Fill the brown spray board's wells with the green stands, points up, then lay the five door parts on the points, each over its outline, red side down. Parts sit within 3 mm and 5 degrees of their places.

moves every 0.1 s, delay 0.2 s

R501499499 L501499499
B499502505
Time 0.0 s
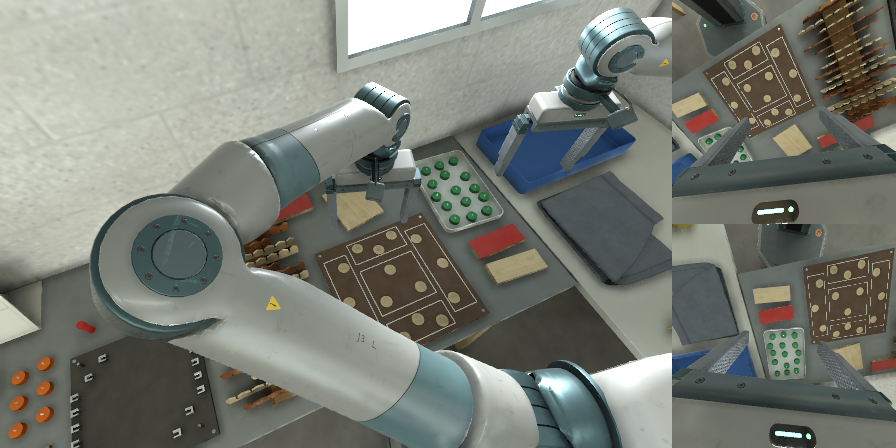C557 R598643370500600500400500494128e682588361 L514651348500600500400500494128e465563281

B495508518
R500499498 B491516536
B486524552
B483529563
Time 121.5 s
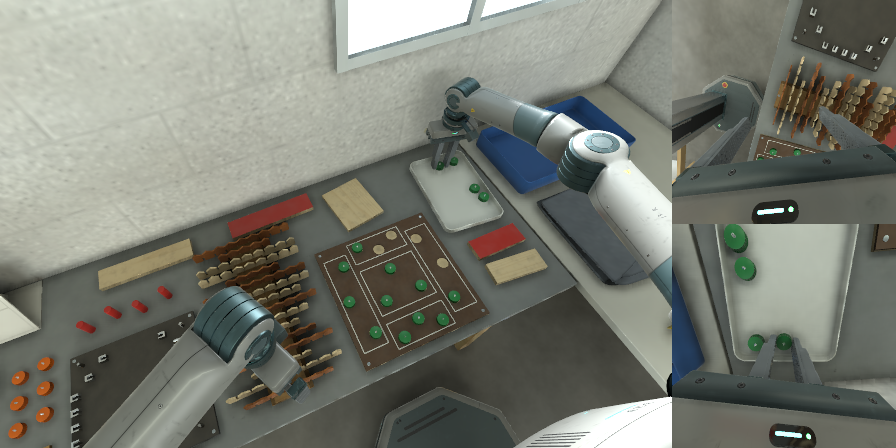C557 R580718440500600500401500484029e627637369 L468668282500600500425500566128e422612211

R501493498
R500486498
R499478495
R495474489
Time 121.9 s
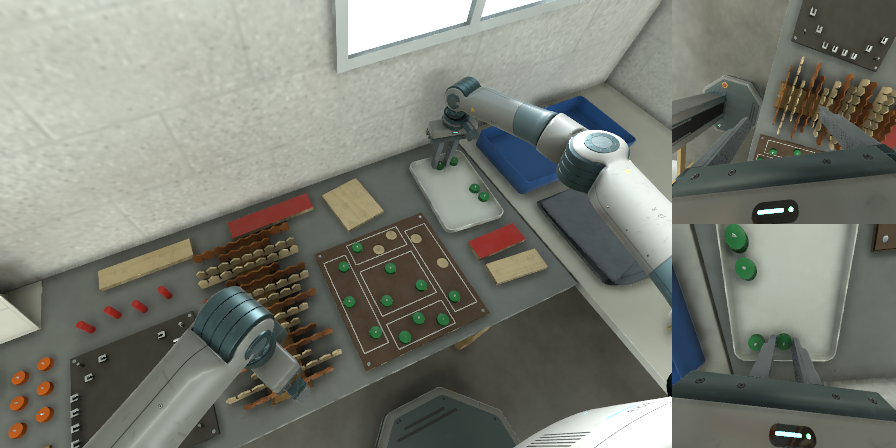C557 R580717440500600500401500484029e627637369 L468669282500600500425500566128e422612211

R484472476500500501500
R474474462499500502500
R464482450
R458489442499500503500
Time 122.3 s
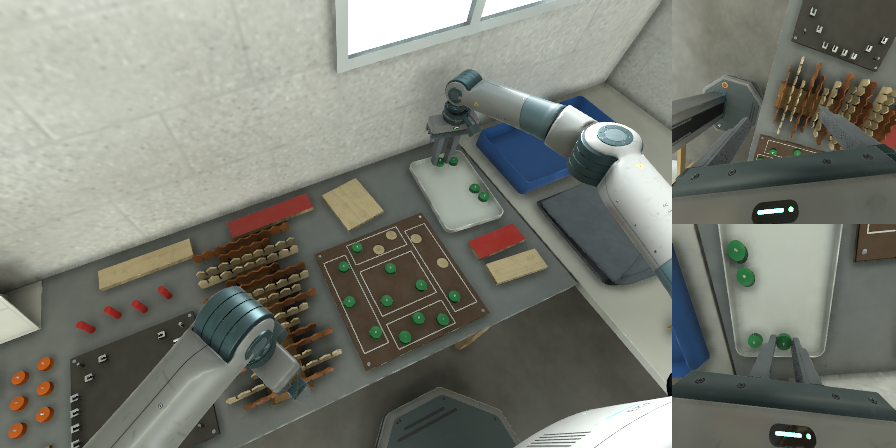C557 R577710437500600501401500484029e630633370 L468668282500600500425500566128e422612211

R455495438
R454498436499500503500
R454499436499500503500
R454499436498500503500
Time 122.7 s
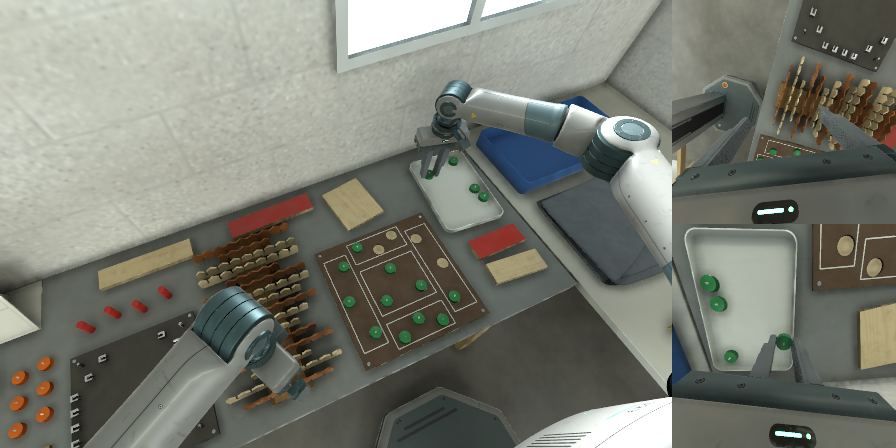C557 R565706420497600501401498484029e636630370 L468668282500600500425500566128e422612211

R453499436498500503500
R453499436499499503500
R453499436499499503500
R454500436499500503500e471499498
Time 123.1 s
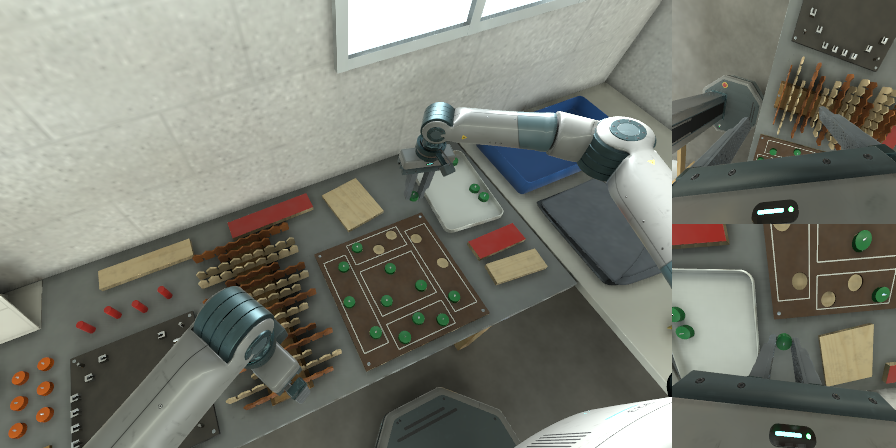C557 R550706400495600500401495484029e634630370 L468668282500600500425500566128e422612211

R454500436499500503500e467500497
R456503438
R461510446499500503500
R468518456
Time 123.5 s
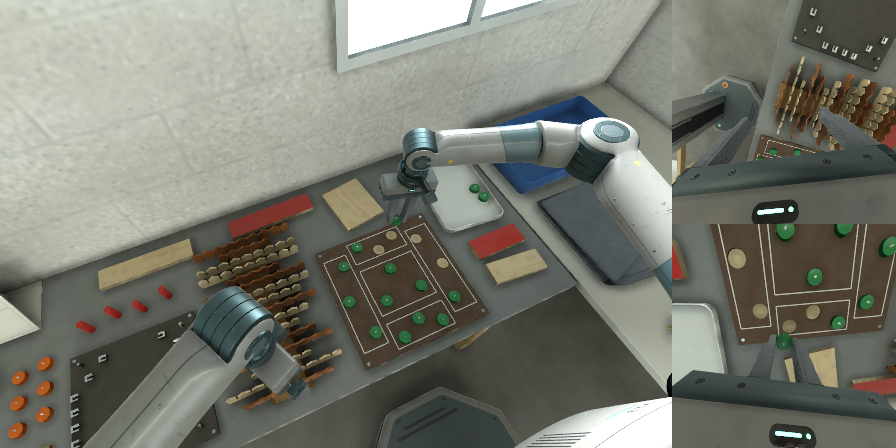C557 R536706380492600499402492484029e626630370 L468668282500600500425500566128e422612211

R480521471
R490520484
R496515493
R500510497
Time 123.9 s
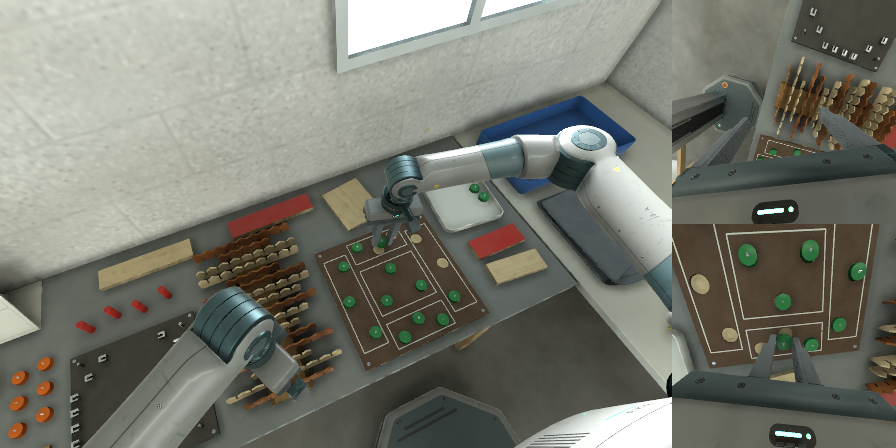C557 R526712367490600498402490484029e617633368 L468669282500600500425500566128e422612211

R501506499
R501502499
hold
hold
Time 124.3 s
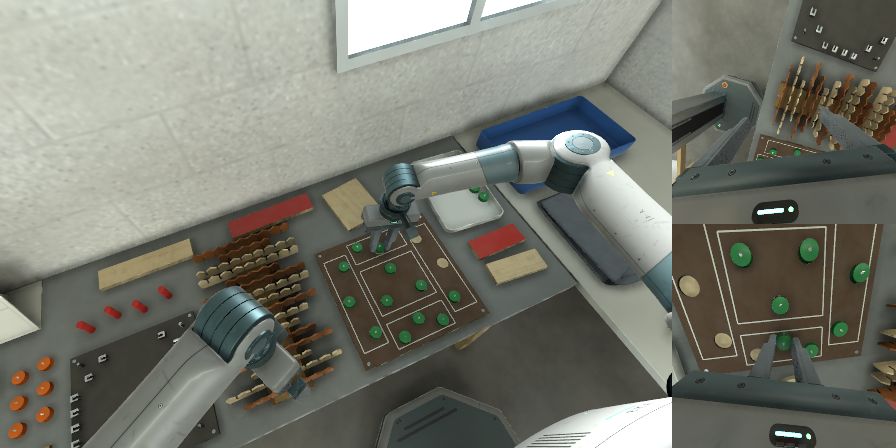C557 R525715366490599498402490484029e616635368 L468668282500600500425500567128e422612211

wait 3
R502498500
hold
hold
R501500500
R501501501
R501503500
R501503500
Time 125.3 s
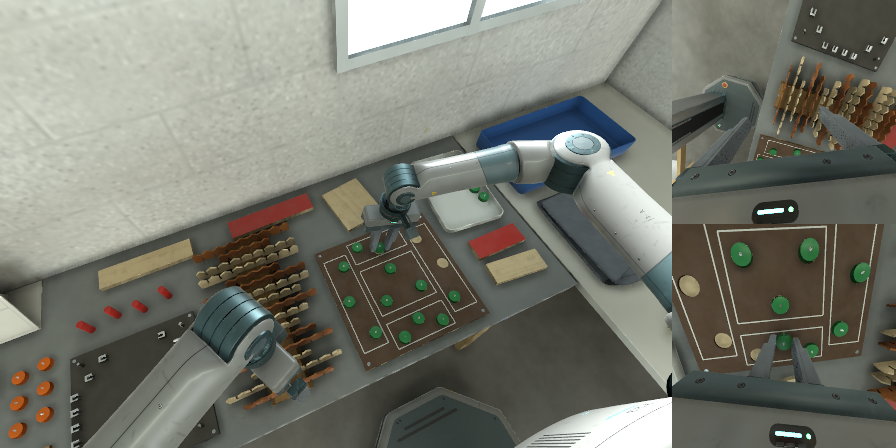C557 R525715366490599498402490484029e616636368 L468668282500600500425500566128e422612211

R502503500501500498500
R502502500501500496500
R502502500501500493500
R501502499501500491500
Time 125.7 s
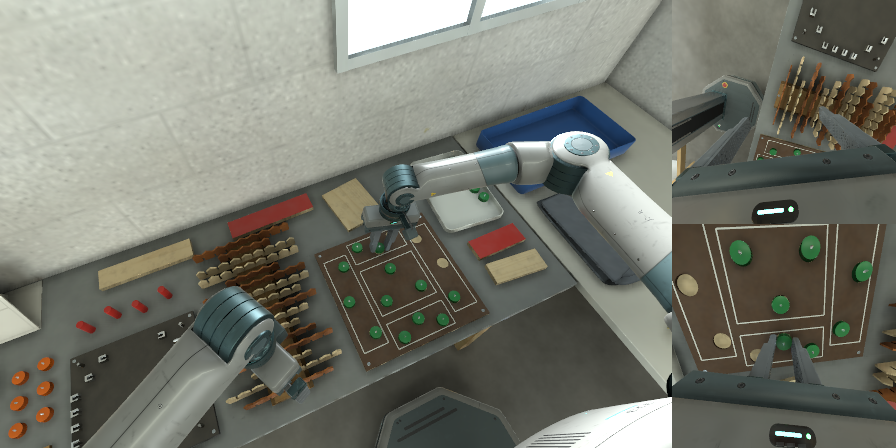C557 R525716367490600498402490484029e616636368 L468668282500600500425500566128e422612211

hold
R501501499501500495500
hold
R502499500
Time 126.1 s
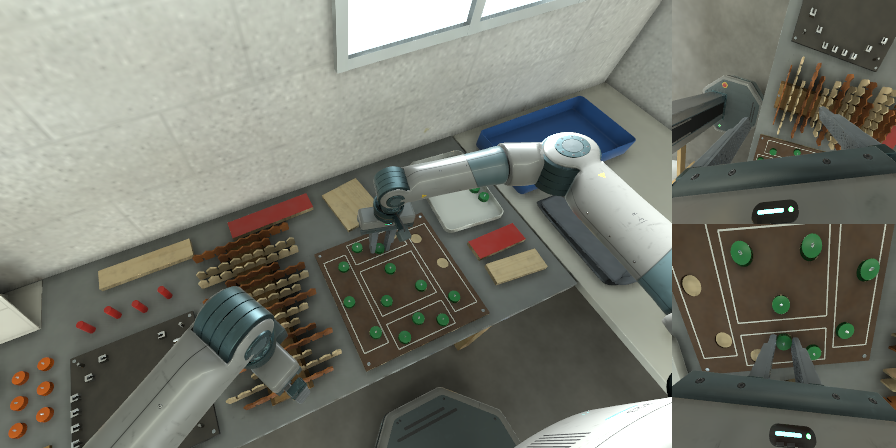C557 R525717366499600499401499484029e610635366 L468669282500600500425500566128e422612211

hold
hold
R501499499500500500513
hold
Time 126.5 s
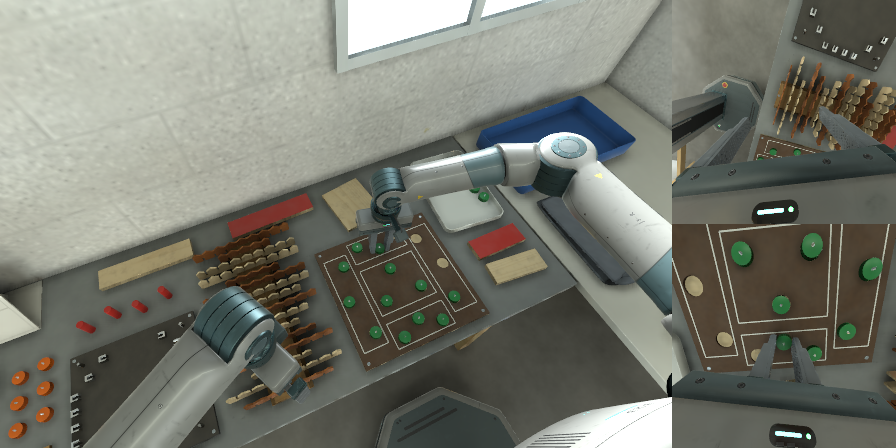C557 R525717367500600500401500484029e609635366 L468668282500600500425500567128e422612211

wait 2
R501498500
R501494500
R502489501
R506482504
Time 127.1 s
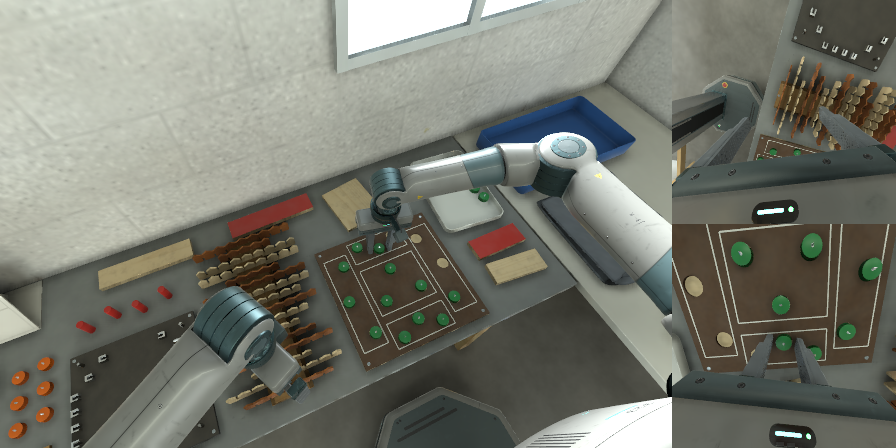C557 R525717366500600500401500484042e609635366 L468668282500600500425500566128e422612211

R512477511500499501500
R523476524
R533479536500498500500
R542486546500498500500
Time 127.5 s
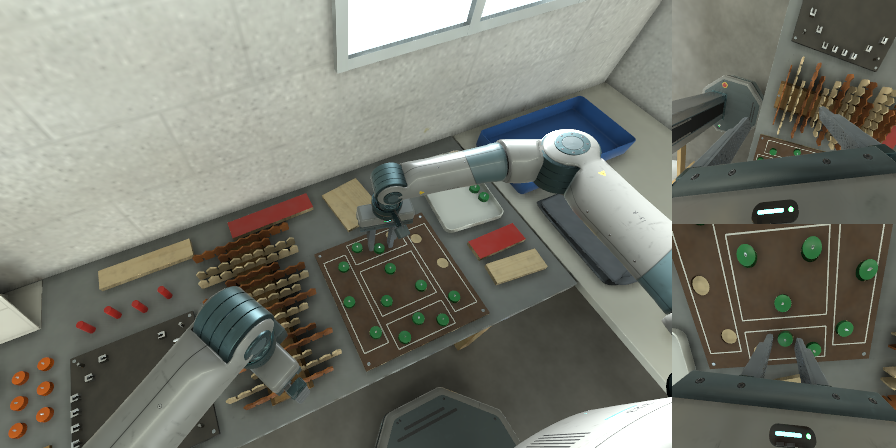C557 R527712368500600500401500484042e612632367 L468669282500600500425500566128e422612211

R547492551500498500500
R549496554500498500500
R550498554500498500500
R550499555500498500500
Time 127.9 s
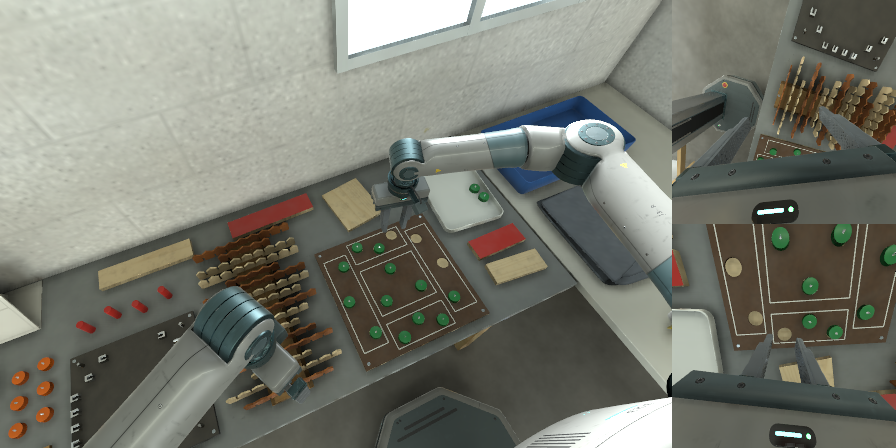C557 R537708380500600500402500482042e621630369 L468668282500600500425500567128e422612211

R550499555501498500500
R550499555501498500500
R551499555501498500500
R551499555
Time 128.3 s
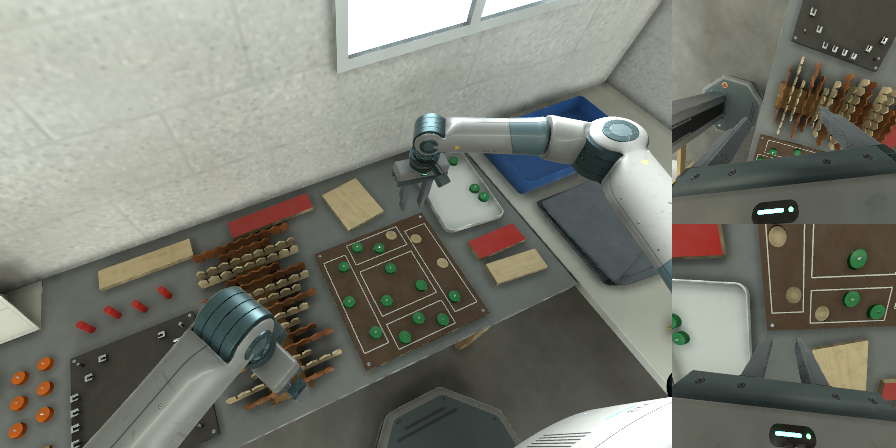C557 R552708398500600499402500480042e632630370 L468668282500600500425500566128e422612211

R551499555500498500500
R550499555500498500500
R550499555501498500500
R550500555501498500500
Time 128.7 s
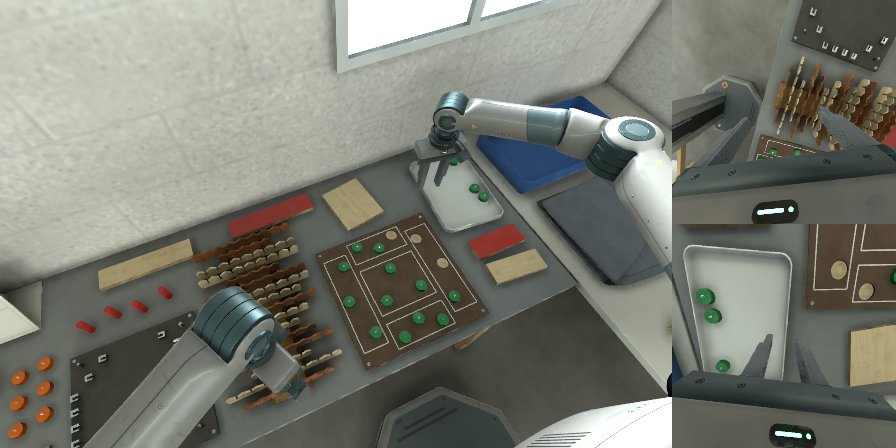C557 R567708415500600500403499478042e639631370 L468668282500600500425500566128e422612211

R550500554501498500500
R546503549501498499500
R539507542501498499500
R527511528
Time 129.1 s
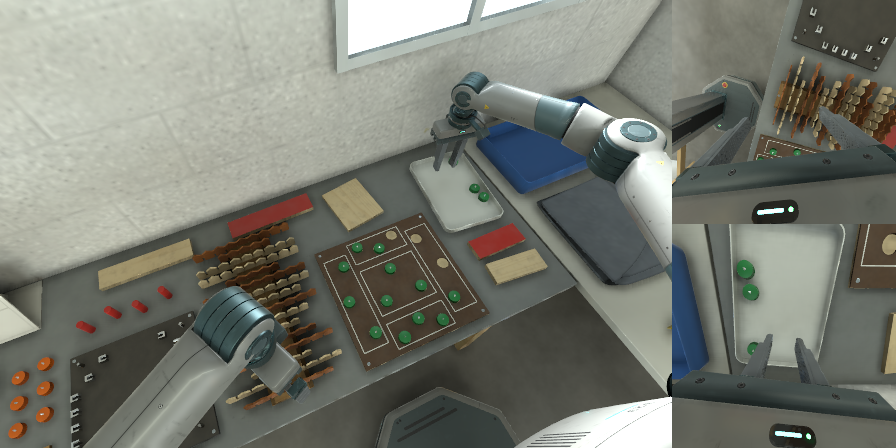C557 R581708433499600499403499475042e639632370 L468668282500600500425500566128e422612211

R516512516
R508509506
R504505502
hold
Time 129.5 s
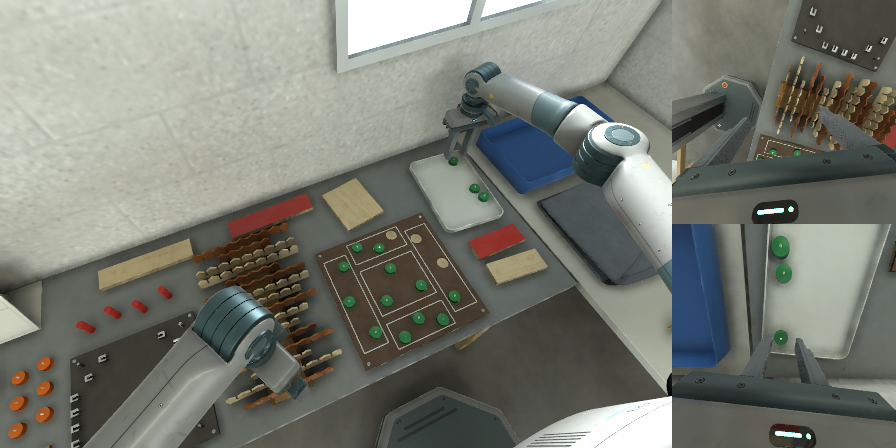C557 R591711444500600499403499474042e633634370 L468668282500600500425500566128e422612211

hold
hold
hold
hold
hold
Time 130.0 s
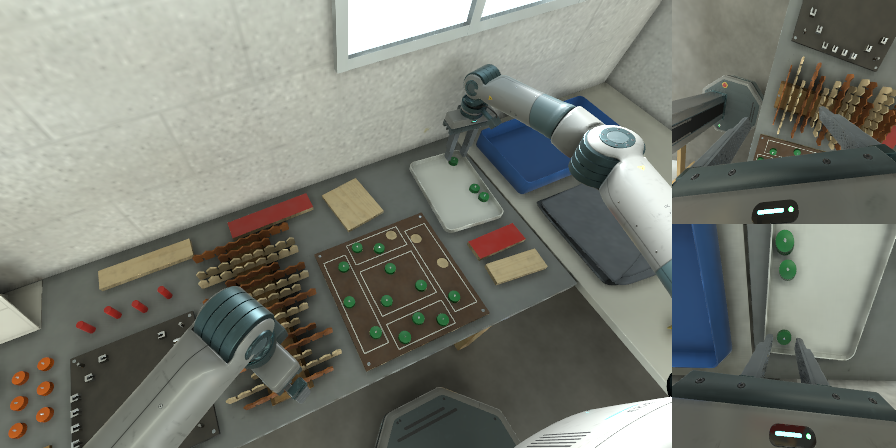C557 R592712445500600500404500474042e632635370 L468668282500600500425500566128e422612211

R500499497
hold
hold
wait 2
R501502498
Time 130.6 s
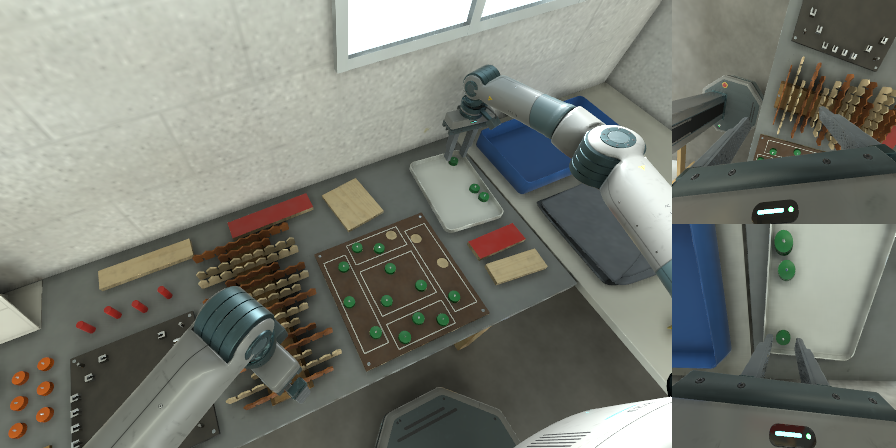C557 R592712444500600500403500474042e633635370 L468668282500600500425500566128e422612211

R501506498
R502511498
R501513498
R501512498
R501509498
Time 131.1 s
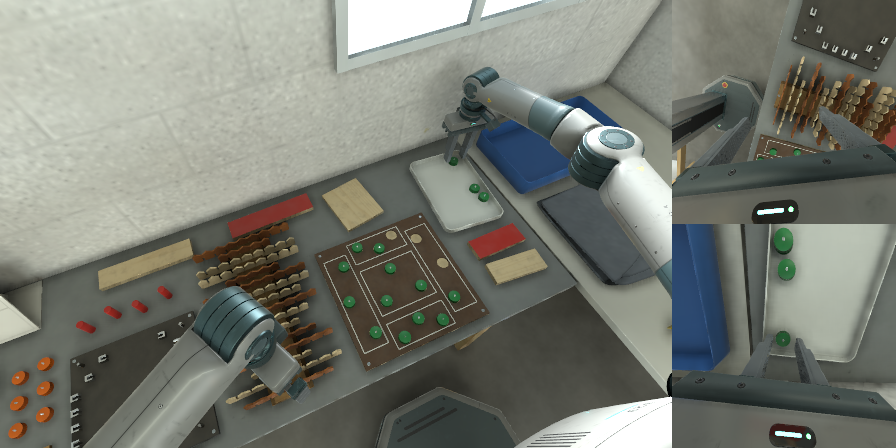C557 R592715444500600500404500474042e633636370 L468668282500600500425500566128e422612211

hold
hold
hold
R501500498500500501476
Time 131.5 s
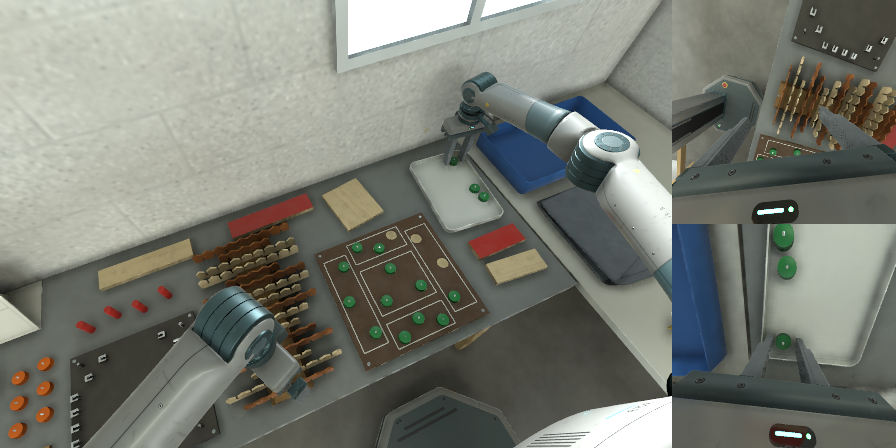C557 R592718444500600500403500474042e632638370 L468668282500600500425500566128e422612211

hold
hold
hold
R501498499
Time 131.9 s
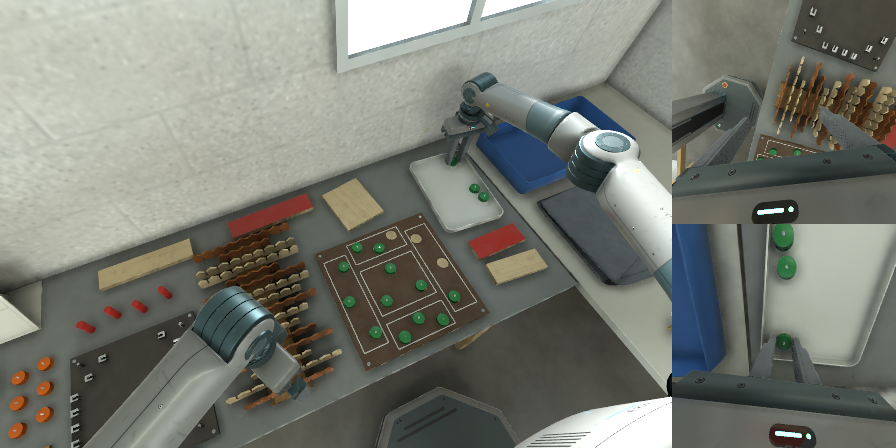C557 R592718444500600500404500474028e632638370 L468668282500600500425500566128e422612211

R501493499
R501487498
R499479495500502500500
R495474490500504500500
R485473479500507501500
R474474467500511502500
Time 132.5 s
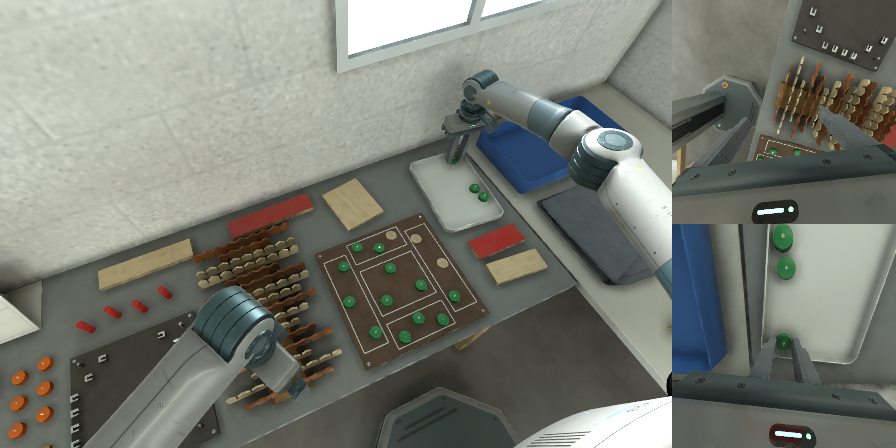C557 R591715444500600500403500474028e633636370 L468669282500600500425500566128e422612211

R463481455500514502500e520485500
R457488447500516503500
R453494443500516503500
R451498441499517503500
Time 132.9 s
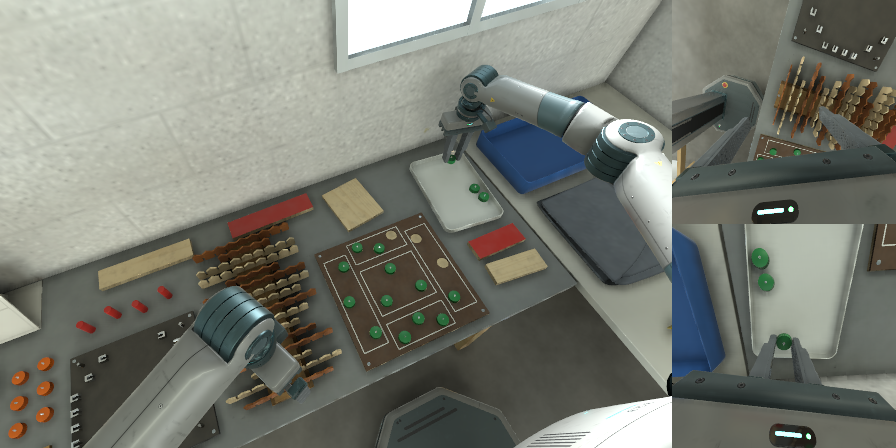C557 R585708436499600501401499484028e640631370 L468668282500600500425500566128e422612211

R451499441499517503500
R451499441499517503500
R450499441499517503500
R451499441500517503500
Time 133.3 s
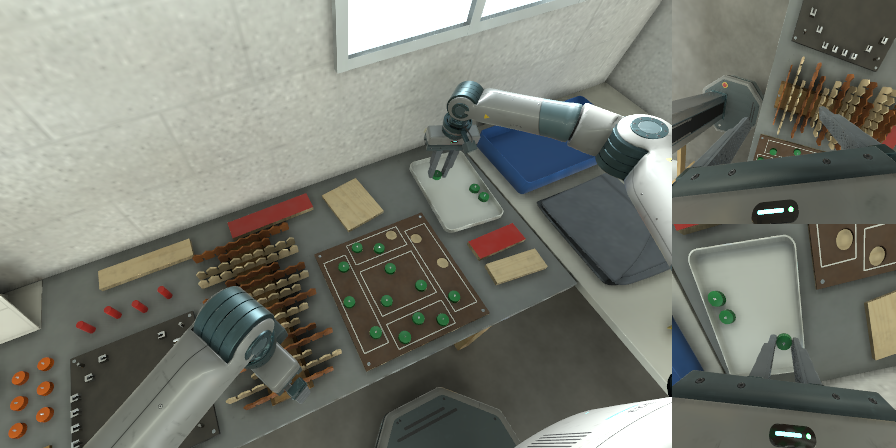C557 R570706419497600502400496501028e643629370 L468668282500600500425500566128e422612211

R451499441500517503500
R451499441500517503500
R452501442500517503500
R453503444500516503500e465500499
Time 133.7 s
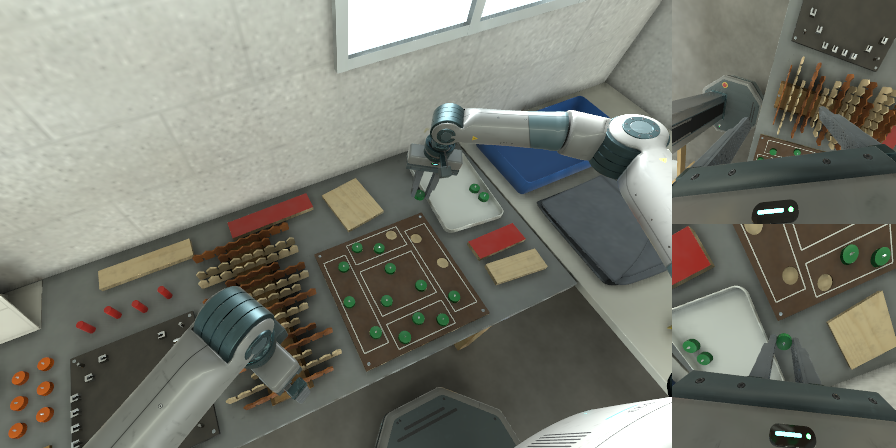C557 R555706401494600503402494520028e639629370 L468668282500600500425500566128e422612211

R460511452500515503500e467505498
R469518462500513503500
R480520475499510502500
R490520486
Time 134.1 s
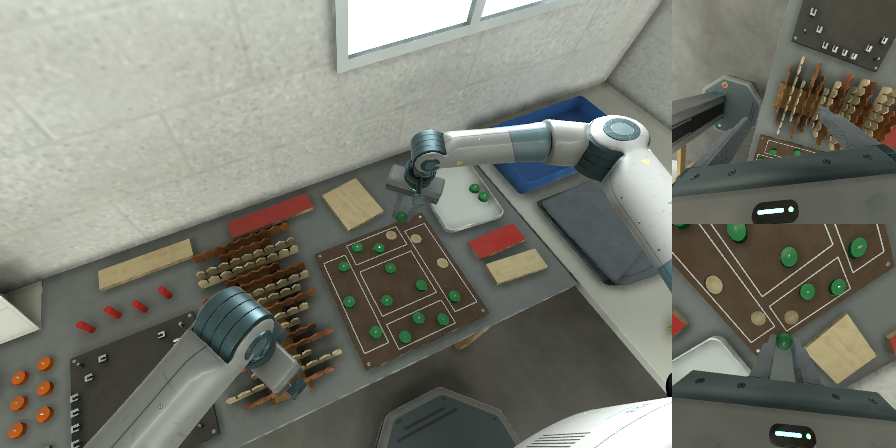C557 R540707384492600505407491536028e629629370 L468669282500600500425500566128e422613211

R497515494500503501500
R500510498
hold
R501502499
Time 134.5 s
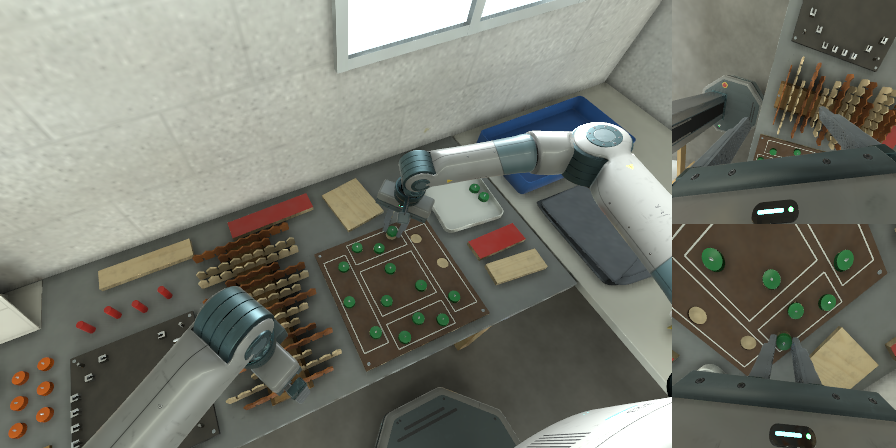C557 R535714378491599505411490544028e625633369 L468668282500600500425500567128e422612211

hold
hold
hold
hold
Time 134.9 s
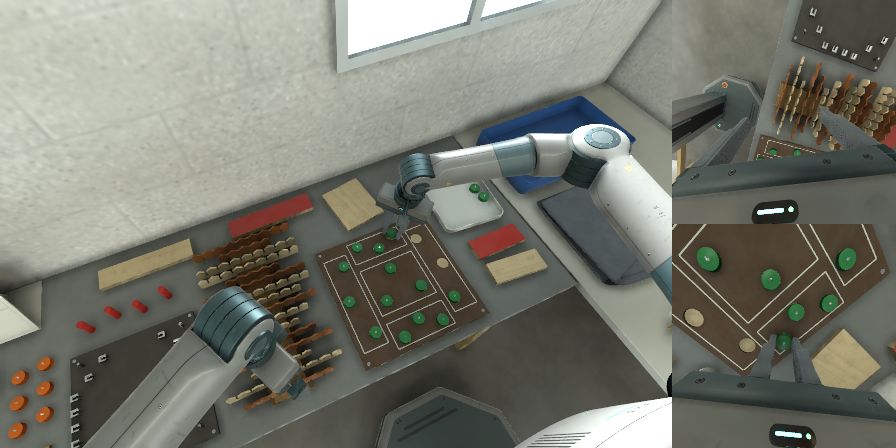C557 R535715377491599505411489545028e625634369 L468668282500600500425500566128e422612211

hold
hold
R502499501
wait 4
R501500499
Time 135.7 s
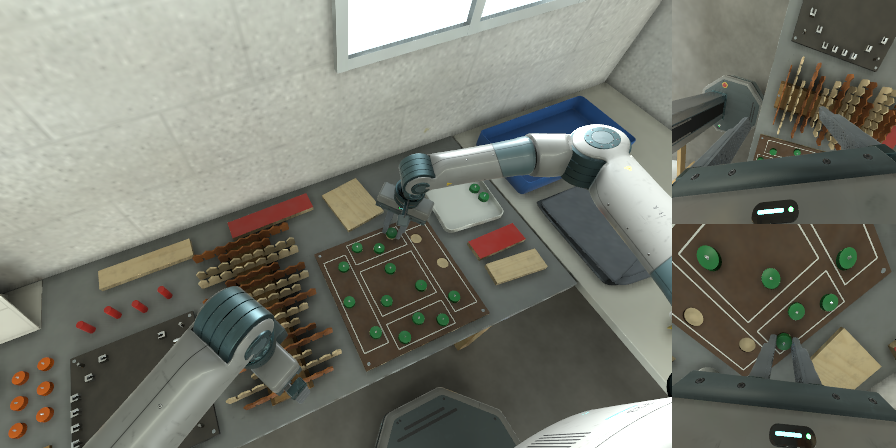C557 R535715378491599505411489544028e625634369 L468668282500600500425500566128e422612211

R501501499
R501502499
R501503499
R501503499499500498500
R502503499497500496500
R501502499496500493500
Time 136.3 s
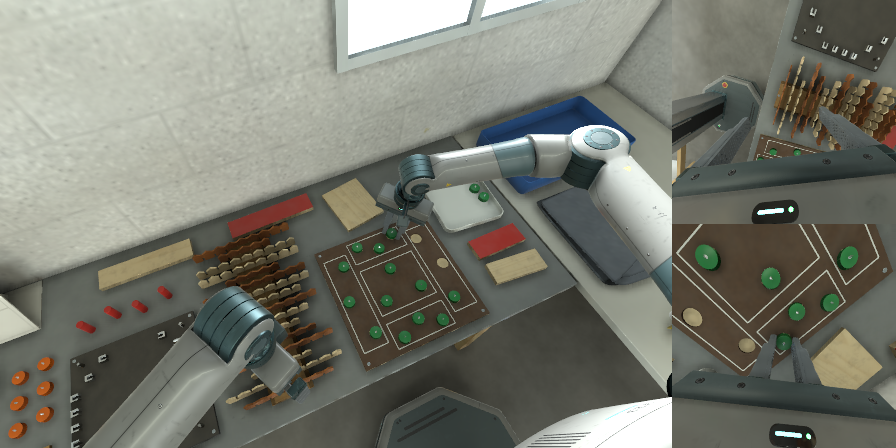C557 R535716378491599505411489545028e625634369 L468668282500600500425500566128e422612211

R501502500496500492500
R501501500497500493500
hold
hold
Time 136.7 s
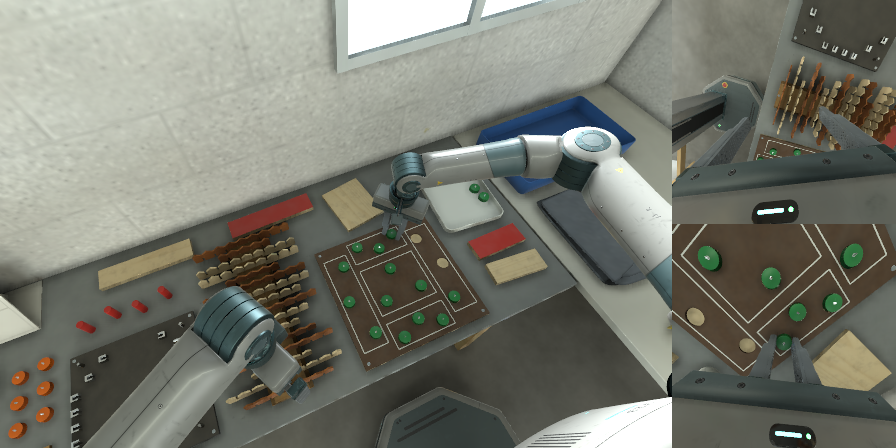C557 R535717378498600501411497545028e621634369 L468668282500600500425500566128e422612211

hold
hold
hold
R501500499500500500514
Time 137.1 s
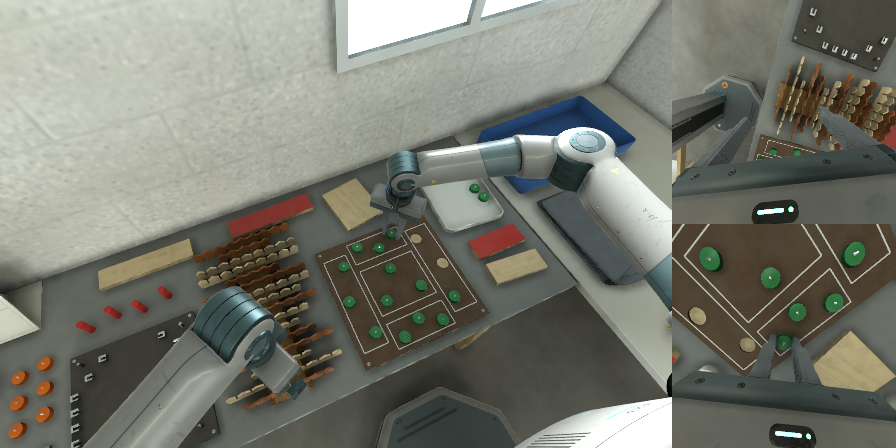C557 R535717378500600500411500545028e618634368 L468668282500600500425500566128e422612211

hold
hold
hold
R501498499
